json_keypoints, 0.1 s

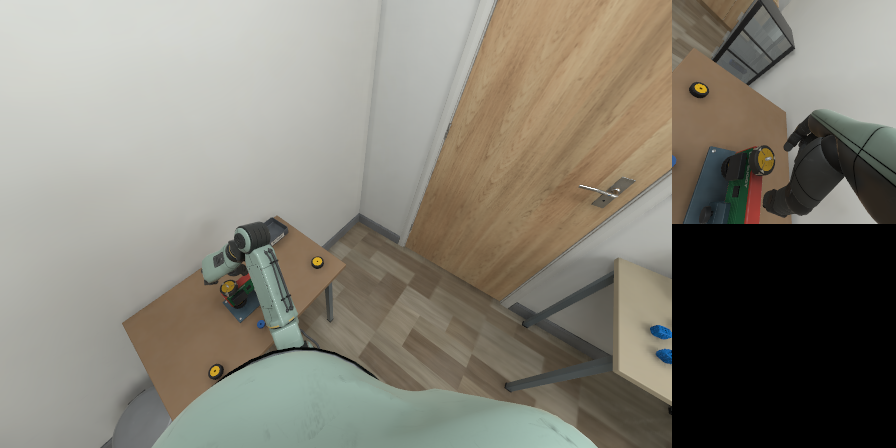R 587 125 197, 33 -1 -94, 8 100 2, 48, tips 19 10 149, 19 102 150, 8 53 90, -13 48 80. Base. Head -26 48. Camera 102 -34 863, 61 -29 -74, -43 -90 0
{"arm": {"points": [547.1, 125.3, 309.8, 584.5, 90.7, 196.0, 590.0, 158.4, 197.4], "thumb": [19.5, 10.1, 148.6], "index": [19.4, 101.7, 150.0], "middle": [7.9, 52.6, 89.7], "ring": [-13.5, 48.4, 79.9]}, "base": [0.0, 0.0, 0.000], "head": [-0.447, 0.832]}

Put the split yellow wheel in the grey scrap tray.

{"arm": {"points": [533.5, 146.2, 309.6, 572.8, 113.8, 195.6, 575.2, 182.2, 197.6], "thumb": [19.4, 9.4, 148.8], "index": [19.2, 102.7, 150.0], "middle": [7.7, 52.6, 90.3], "ring": [-13.5, 48.4, 80.2]}, "base": [7.1, -0.1, -0.034]}
